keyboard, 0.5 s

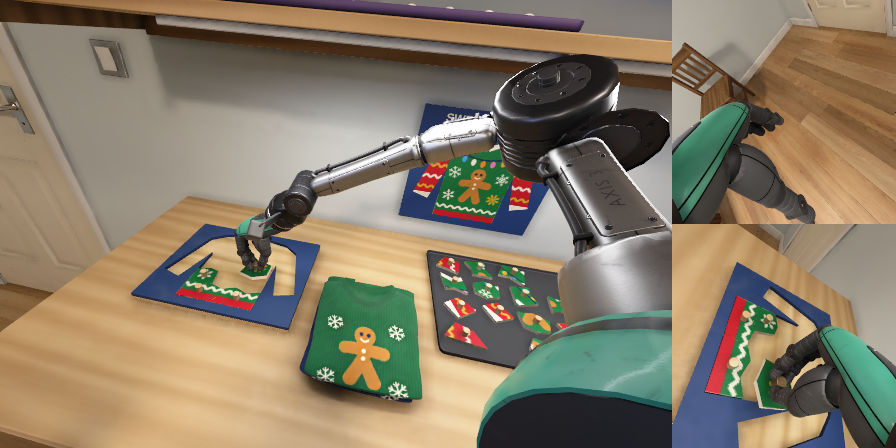R -136 413 444, 0 100 -1, -89 0 45, 4, tips 15 36 125, 24 54 126, 6 57 126, -10 41 62, -22 40 56. L -563 328 -187, 0 100 1, 85 0 -53, 96, tips 15 12 123, 21 -106 124, 4 -106 125, -13 -107 122, -28 -104 102. Base. Head -34 27. Camera 494, 5 56 83, 100 -8 0

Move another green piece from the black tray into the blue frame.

R> a5 f14 w2 x4
